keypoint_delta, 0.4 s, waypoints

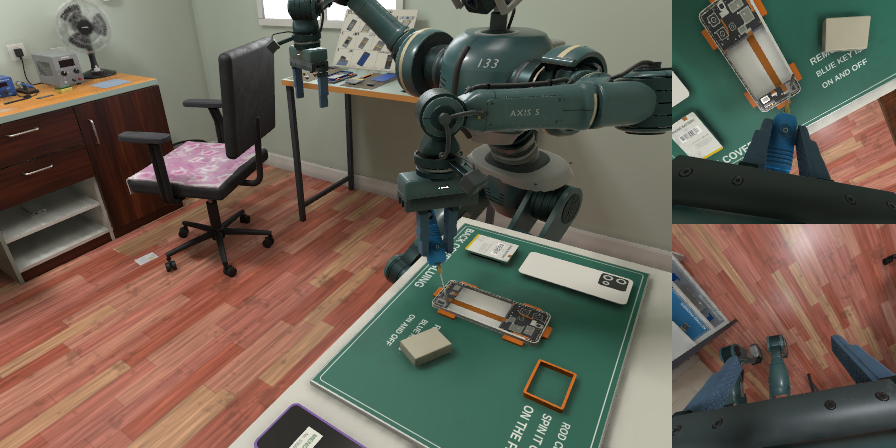R -78 299 1176, 0 100 0, -54 0 84, 110. L 138 401 622, 2 100 -9, -99 0 -16, 29. Base. Camera 492, -3 49 87, 100 5 0

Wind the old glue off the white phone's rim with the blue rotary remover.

R500500500 L471485448528499505470499496 B500500500
